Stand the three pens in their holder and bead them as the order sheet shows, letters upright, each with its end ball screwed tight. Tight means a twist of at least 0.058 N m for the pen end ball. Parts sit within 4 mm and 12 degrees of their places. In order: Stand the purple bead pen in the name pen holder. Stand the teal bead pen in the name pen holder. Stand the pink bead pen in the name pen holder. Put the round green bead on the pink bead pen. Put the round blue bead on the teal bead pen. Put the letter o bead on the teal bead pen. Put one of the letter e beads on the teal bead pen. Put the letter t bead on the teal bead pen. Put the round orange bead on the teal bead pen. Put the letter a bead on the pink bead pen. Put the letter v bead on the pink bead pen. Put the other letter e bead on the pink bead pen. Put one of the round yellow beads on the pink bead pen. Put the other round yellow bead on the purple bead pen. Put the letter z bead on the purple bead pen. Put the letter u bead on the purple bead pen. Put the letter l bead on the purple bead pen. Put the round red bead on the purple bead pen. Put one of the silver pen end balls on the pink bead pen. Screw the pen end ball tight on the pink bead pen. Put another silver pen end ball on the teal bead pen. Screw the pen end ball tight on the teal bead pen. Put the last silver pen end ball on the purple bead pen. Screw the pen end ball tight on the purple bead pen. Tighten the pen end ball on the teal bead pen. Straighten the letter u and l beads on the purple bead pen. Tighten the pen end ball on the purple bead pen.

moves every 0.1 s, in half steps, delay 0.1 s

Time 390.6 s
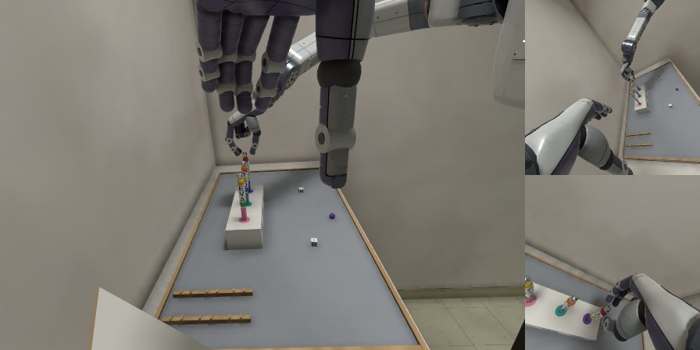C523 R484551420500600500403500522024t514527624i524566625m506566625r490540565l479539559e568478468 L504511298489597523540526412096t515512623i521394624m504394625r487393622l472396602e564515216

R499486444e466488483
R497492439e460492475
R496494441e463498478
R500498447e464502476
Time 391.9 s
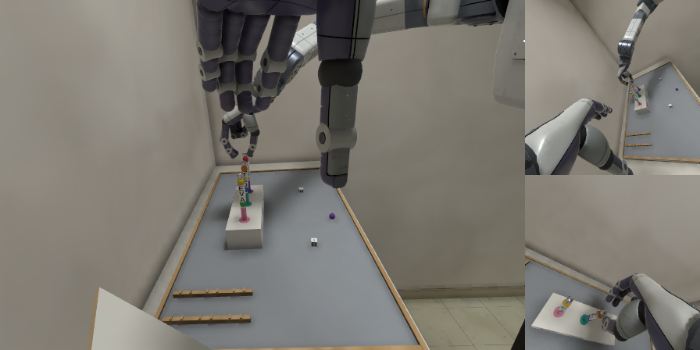C523 R484551402500600500402500522024t515527624i524566625m506566625r490540566l479539559e557479461 L504511298489597523540526412096t515512623i521394624m504394625r487393622l472396602e564515216

R502528501
R500516500
hold
hold
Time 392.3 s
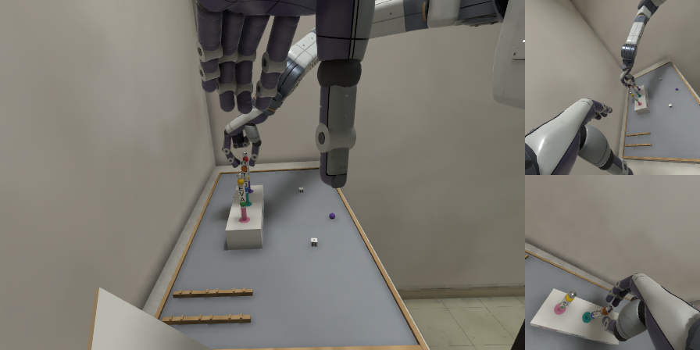C523 R484555402500600500402500522024t515527624i524566625m506566625r490540566l479539559e556480460 L504511298489597523540526412096t515512623i521394624m504394625r487393622l472396602e564515216

Rt500504500i499496500m500495500
hold
Ri500496500m500495500
Rt500503500i500496500m500495500
Rt500503500i500496500m500495500
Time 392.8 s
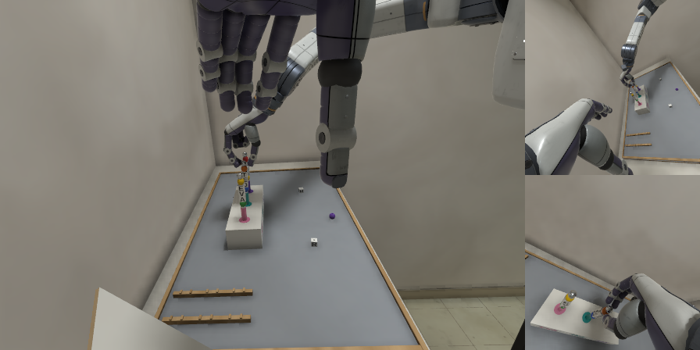C523 R484555402500600500402500522016t515531624i524562625m506561625r490540566l479539559e556480460 L504511298489597523540526412096t515512623i521394624m504394625r487393622l472396602e564515216

Ri500496500m500495500
Rt500503500i500496500m500495500
Rt500503500i500496500m500495500
Rt500503500i500495500m500495500
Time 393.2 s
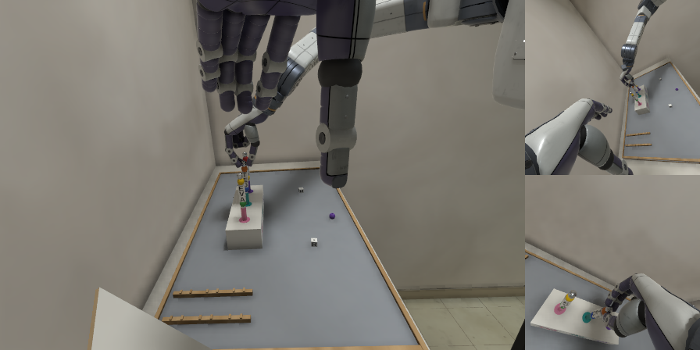C523 R484555402500600500402500522008t515534624i524557625m506555626r490540566l479539559e556480460 L504511298489597523540526412096t515512623i521394624m504394625r487393622l472396602e564515216

Rt500501500i500499500m500499499
Rt500506498i499498499m500498498r500501499l500501499
Rt501509497i499498498m499497497r500500497l501500497
Rl501500497
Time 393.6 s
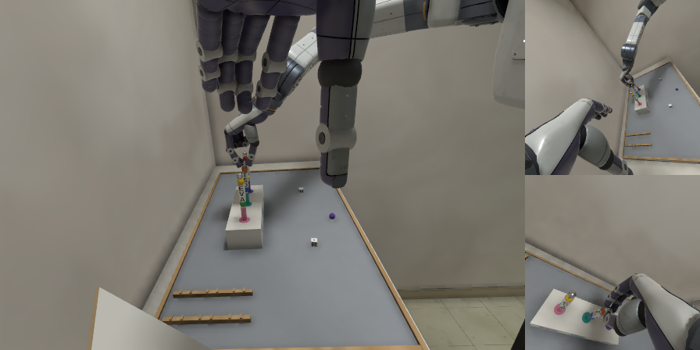C523 R484555402500600500402500522006t515535624i524556626m507554625r490540565l479539559e556480460 L504511298489597523540526412096t515512623i521394624m504394625r487393622l472396602e564515216

Ri499495499m500495499r500500497l501500497
Ri499494499m500496499r500500497l501500497
Rr500500497
Rt500507498r500500497l500500498
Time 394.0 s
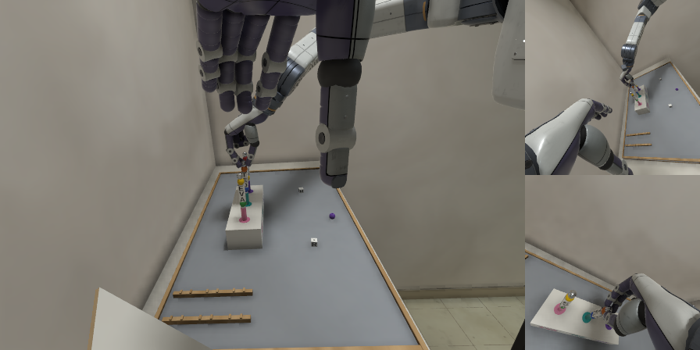C523 R484555402500600500402500522004t516536624i524556626m506553625r490540561l479539555e556480460 L504511298489597523540526412096t515512623i521394624m504394625r487393622l472396602e564515216

Rt500506499i499496498r500500497l500500498
Rt500505499m500498499r500501498l500501499
R499500497
R497500497i499497499r499502500l500501500
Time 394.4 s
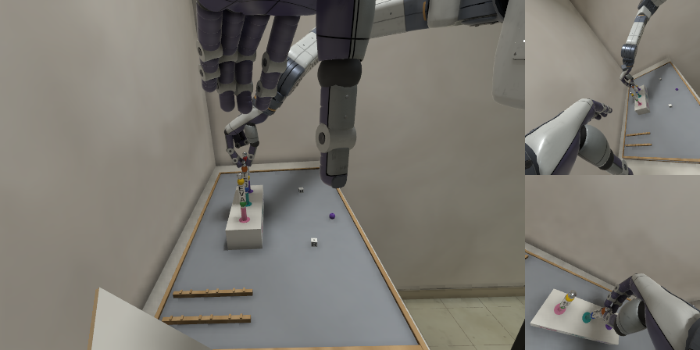C523 R484555402500600500402500522004t515535624i524556625m506553625r491540558l479540553e556480460 L504511298489597523540526412096t515512623i521394624m504394625r487393622l472396602e564515216

R497500497
hold
Rt500504499i499497499m500499500
Rt500501500i500499500
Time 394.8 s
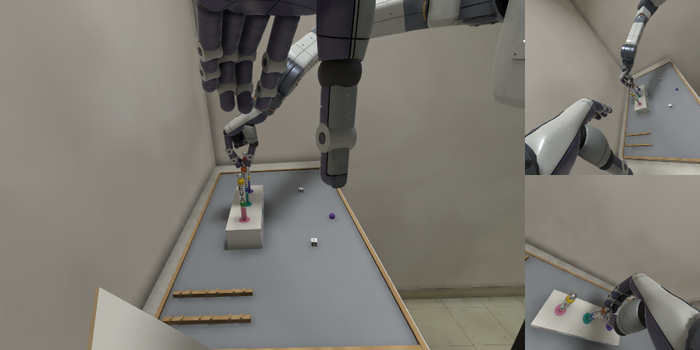C523 R484555402500600500402500522006t515534625i524557626m506553626r490542558l479540553e556481460 L504511298489597523540526412096t515512623i521394624m504394625r487393622l472396602e564515216

Rt500499500i500501500m500501500
Rt500497500i500503500m500503500
Rt500495500i500505500m500505500
Rt500491500i500510500m500514500r500500502l500500502
Rt500495500i500507500m500511500r500500503l500500503
Rr500500504l500499503
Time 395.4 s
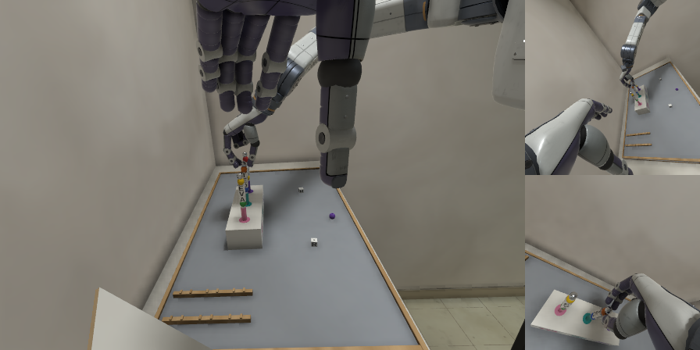C523 R484555402500600500402500522024t515527624i524566626m506565625r490542560l478540555e556481460 L504511298489597523540526412096t515512623i521394624m504394625r487393622l472396602e564515216

Rl500500503
Rr500500502l500500502
Rr500500502l500500502
hold
Rr500500502
Rr500499501l501500501
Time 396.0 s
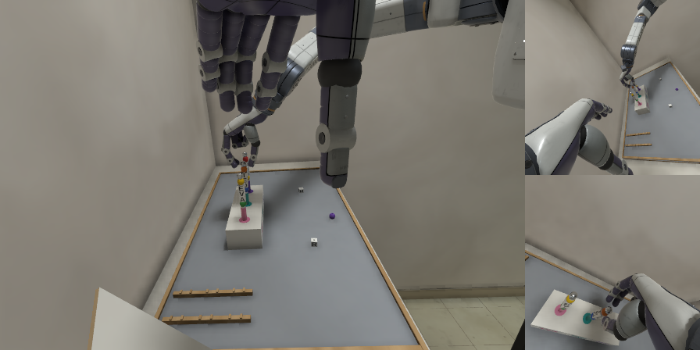C523 R484555402500600500402500522025t515527624i524566625m506567625r490541565l478540559e556481460 L504511298489597523540526412096t515512623i521394624m504394625r487393622l472396602e564515216

Rr500499501
R500496500i500501500r500499501l501499501
R504476501
R514454507t500495500i500506500m500506500
R544452525t500493500i500507500m500507500e546478532
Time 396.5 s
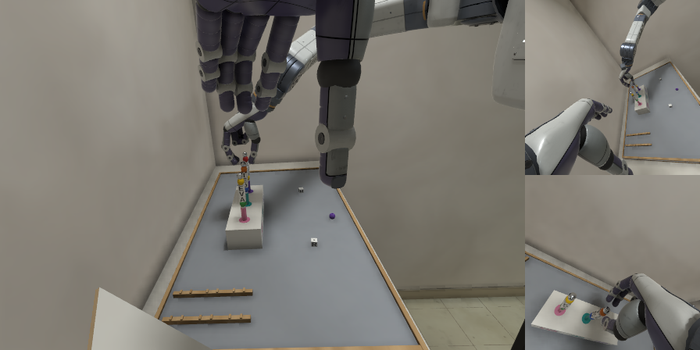C523 R485550402500600500403500522027t515526624i524568626m506568625r490540566l479539560e558479461 L504511298489597523540526412096t515512623i521394624m504394625r487393622l472396602e564515216

R577462541t500495500i500504500m500505500e576482549
R593468549t500490500i500509500m500509500e596492552
R593470549t500495500i500504500m500504500e602498548
R580474542500500500500t500490500i500510500m500510500e597498538
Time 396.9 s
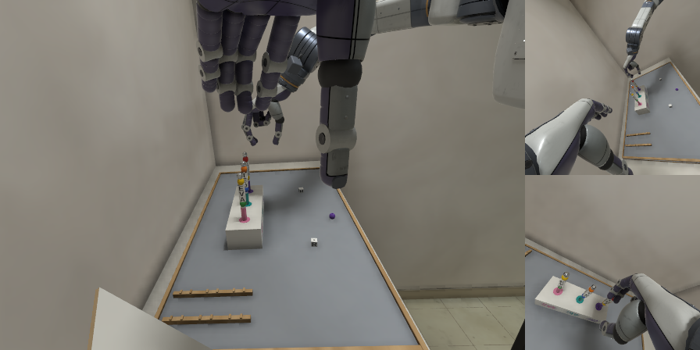C523 R503542412500600500402499522046t515516624i524577626m506578626r490540566l479539560e577476472 L504511298489597523540526412096t515512623i521394624m504394625r487393622l472396602e564515216

R562480534t500493500
R532490518
R509498505
hold
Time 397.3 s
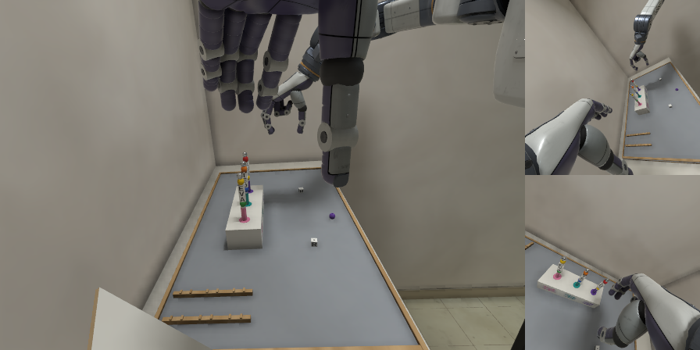C523 R512539416499600500402499522059t515510625i524584626m506584626r490540566l479539560e588476475 L504511298489597523540526412096t515512623i521394624m504394625r487393622l472396602e564515216

hold
R500500500
hold
hold
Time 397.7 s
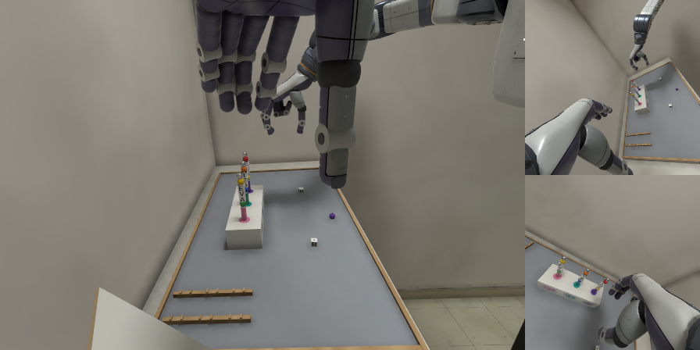C523 R511539416500600500402500522060t515510625i524584626m506584626r490540566l479539560e588476475 L504511298489597523540526412096t515512623i521394624m504394625r487393622l472396602e564515216

hold
hold
Rt500497500i499504500m500495498
Rt500491501i496511501m499481489
Rt500484500i494517500m499463469
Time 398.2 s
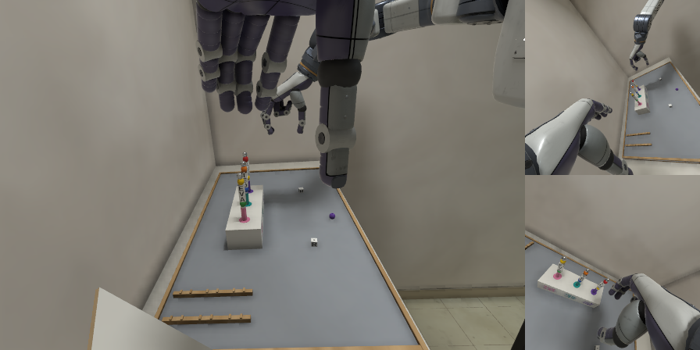C523 R511539416500600500403500522061t515508625i523586626m506581624r490540566l479539560e588476475 L504511298489597523540526412096t515512623i521394624m504394625r487393622l472396602e564515216

Rt500482498i494516498m500467460
Ri495510497m501481463
hold
hold
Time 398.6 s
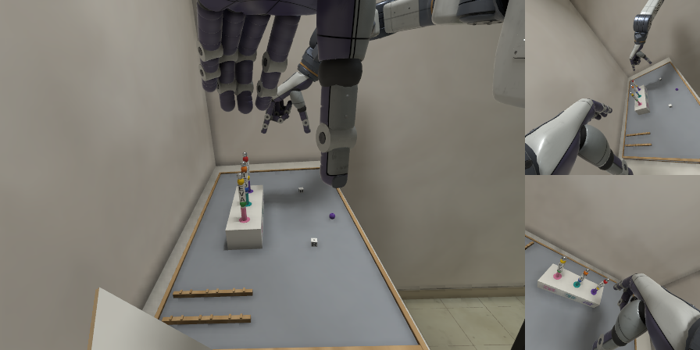C523 R511539416500600500403500522070t515489623i516604624m506544580r490540566l479539560e588476475 L504511298489597523540526412096t515512623i521394624m504394625r487393622l472396602e564515216

Rm500500497
hold
hold
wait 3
R479510511490506503500t500513501i500492501
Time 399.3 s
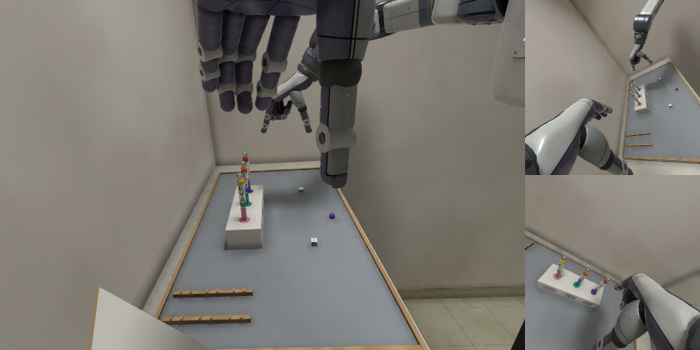C523 R511539416500600500402500522071t515488623i515604624m506543574r490540566l479539560e588476475 L504511298489597523540526412096t515512623i521394624m504394625r487393622l472396602e564515216

R456518522481510506500t500517501i500488501
R444524526475512506500t500515501i500489500
R439524527474514507500t500513500i500494499
R437524528473514509500t500514500i500492499
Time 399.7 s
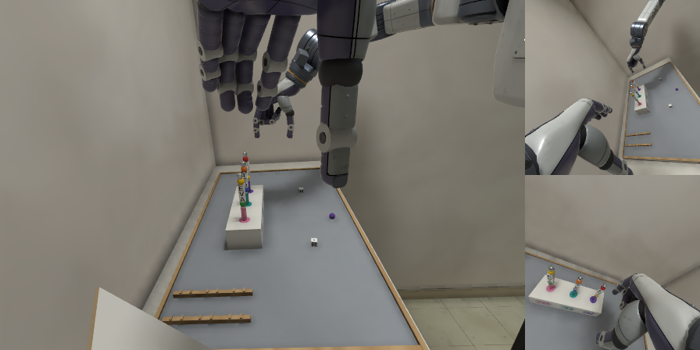C523 R500544421495599484405500531046t515506624i515590625m506543574r490540566l479539560e588478475 L504511298489597523540526412096t515512623i521394624m504394625r487393622l472396602e564515216

R439524527475514510500t500513500i500488500
R444524526475514510500t500511500i500488500
R451520523479512509500t500509500i500488500
R471512515487508506500t500508500i500488500
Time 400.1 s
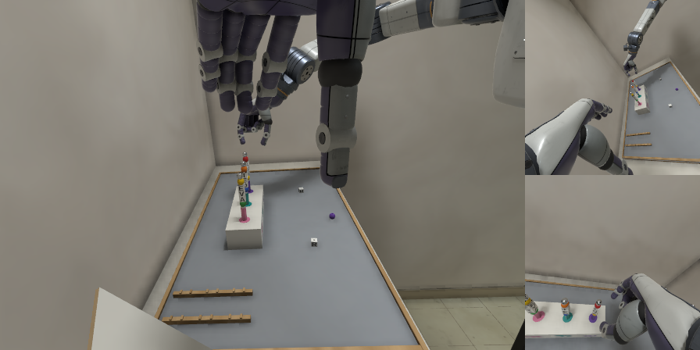C523 R488549426486594468408500540024t515521624i515577626m506543574r490540566l479539560e584479474 L504511298489597523540526412096t515512623i521394624m504394625r487393622l472396602e564515216

R490504505t500501500i500496500m500500499r500500499l500500499
R500500500499500502500t500501500i499496500m500501500r500500501l500501500
Rt500501499i500497499m500501500r500500499l500501500
Rt501507499i501492499m500500498r500500498l500500499
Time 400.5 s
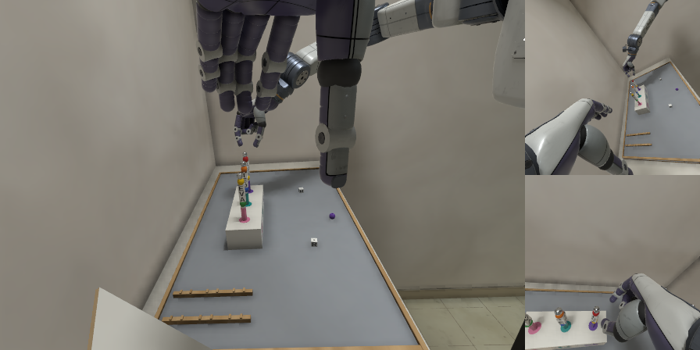C523 R486549426484593466409500541018t515524624i515570625m506544574r490540566l479540559e584480474 L504511298489597523540526412096t515512623i521394624m504394625r487393622l472396602e564515216

Rt500501500i500498500m500499500r500500499l500499500
Rt500504499i500495499m500500499r500500499l500500499
Rt499498501i499502501m500500502r500500502l500500501
R499504497
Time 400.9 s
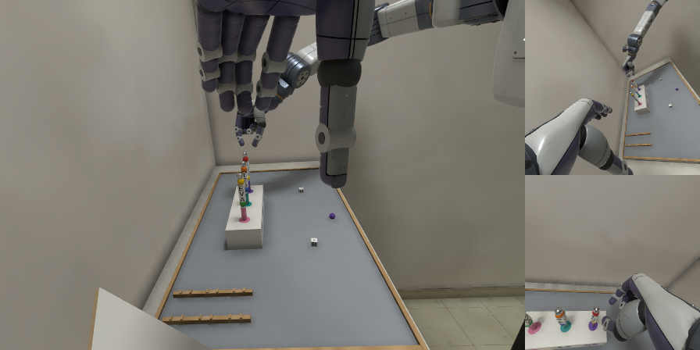C523 R486549426484593466409500541011t515528624i516565625m506543573r490540565l478539559e584480474 L504511298489597523540526412096t515512623i521394624m504394625r487393622l472396602e564515216

R497520490t500498501e482498496
R493540485
R488548481
R491552479
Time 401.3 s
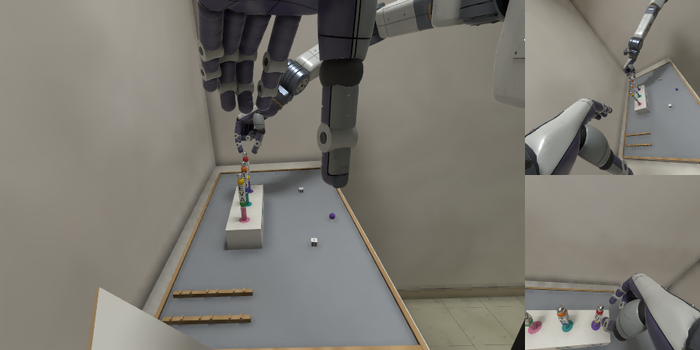C523 R485556423485593466409500541015t515526625i515568626m506543574r490540566l478539560e579481472 L504511298489597523540526412096t515512623i521394624m504394625r487393622l472396602e564515216

R493544485
R496532488
R498516493
R499504497
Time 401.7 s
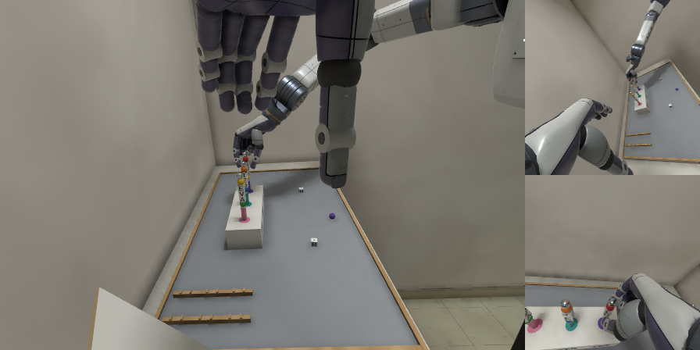C523 R484563421484593466409500541015t515526625i515568626m506543574r490540566l478539560e575484471 L504511298489597523540526412096t515512623i521394624m504394625r487393622l472396602e564515216

hold
Rt500506500i500493500
hold
Rt500506500i501492499
Rt500505500i501492500
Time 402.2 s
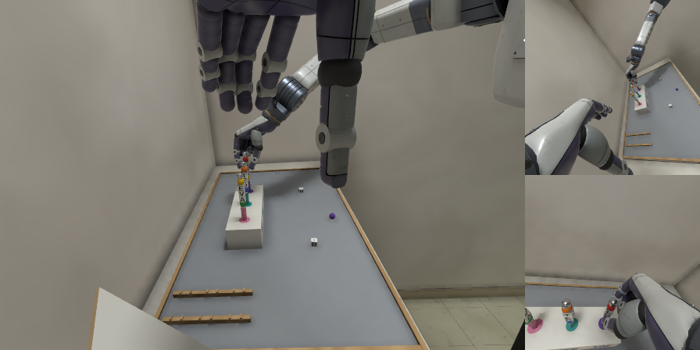C523 R484563421484593466409500541007t515531625i515562626m506543575r490540566l478539560e575484471 L504511298489597523540526412096t515512623i521394624m504394625r487393622l472396602e564515216

Rt500505500i501493500
Rt500501499i500498499
Rt501505498i501495497m500500498r500500498l501500498
R500502500i501496498m500500497r500500497
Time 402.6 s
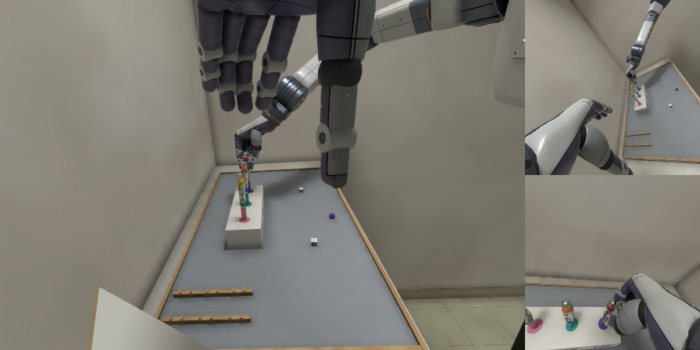C523 R484563421484593466409500541004t515532625i516558626m506543575r490540566l478539560e575484471 L504511298489597523540526412096t515512623i521394624m504394625r487393622l472396602e564515216

Rt500507499i501494499m500500497l501500497
Rm500500497r500500497
hold
Ri501493498m500500497r500501498l500501498
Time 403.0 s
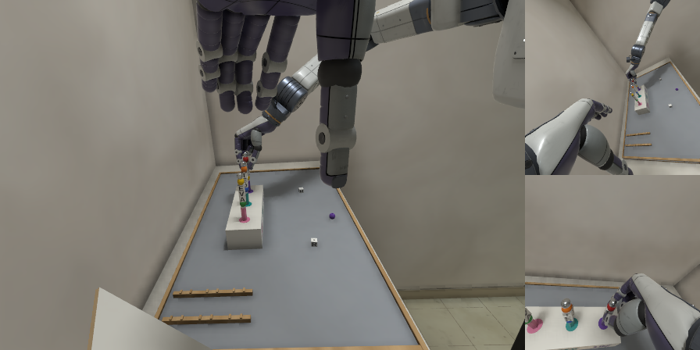C523 R484564421484593466409500541003t515533625i516558626m506544571r490540563l479539557e575484470 L504511298489597523540526412096t515512623i521394624m504394625r487393622l472396602e564515216

hold
hold
R500500500500490500500
R500500500500478500500
R497500501500472500500
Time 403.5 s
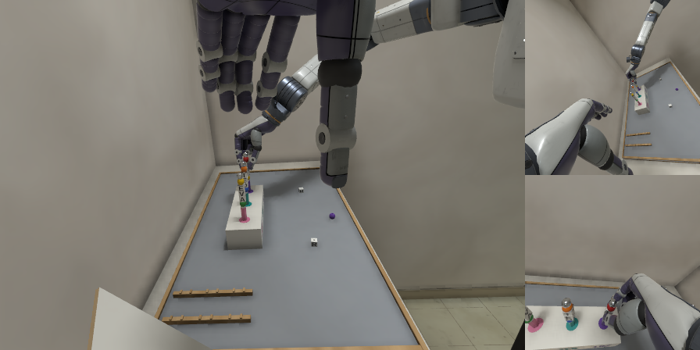C523 R484564421486593465407500536003t515533625i516558626m506544568r490541561l479540555e575483471 L504511298489597523540526412096t515512623i521394624m504394625r487393622l472396602e564515216

R497500501500472500500
R497500501500472500500
R498500499500472500500
R498500499500472500500
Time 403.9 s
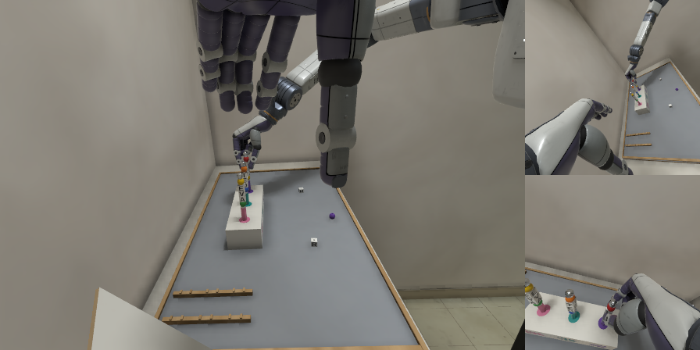C523 R483564421494593463401500516003t516533625i516558626m506544568r490541561l479540555e574480470 L504511298489597523540526412096t515512623i521394624m504394625r487393622l472396602e564515216

R498500499500474500500
R498500499500484500500
Rt500505499i501495499
R500500500500498500500t500502500i500498500
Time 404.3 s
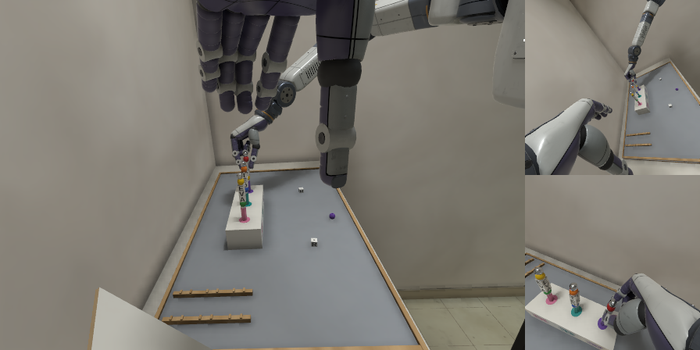C523 R483564421500593462400500501003t516533625i516558626m506544568r490541561l479540555e572478470 L504511298489597523540526412096t515512623i521394624m504394625r487393622l472396602e564515216

Rt500499500i500501500
R501500498t500497500i500503500
Rt500495499i500505499
Rt499492499i499510499m500500502r500500502l500500502
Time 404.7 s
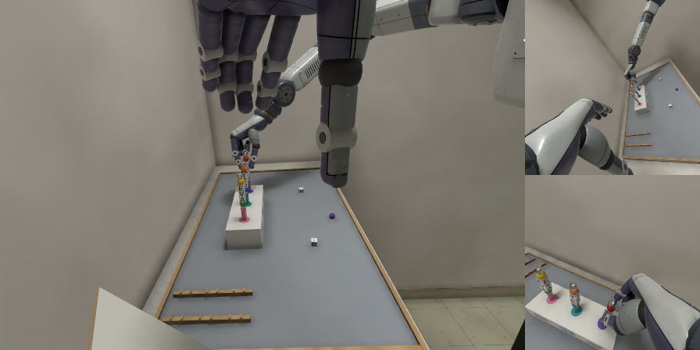C523 R483563421500593463400500500007t516531625i516560626m506544568r490541561l479540555e572478470 L504511298489597523540526412096t515512623i521394624m504394625r487393622l472396602e564515216

Rt499496499i499508499m500499503
Ri499504500m500500505r500499503
Rm500500502r500500502l500500502
Ri500499500m500500502r500500502
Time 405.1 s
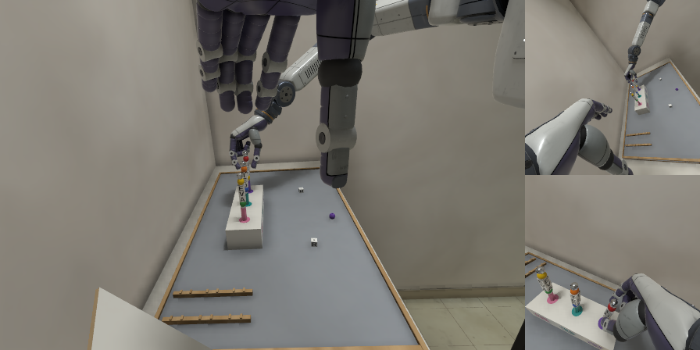C523 R483563421500593463400500500015t516526624i515569626m506543572r490540564l478540557e572478470 L504511298489597523540526412096t515512623i521394624m504394625r487393622l472396602e564515216

Rm500500502r500500502
Rl500499501
hold
R499496502
R499478508l501500501
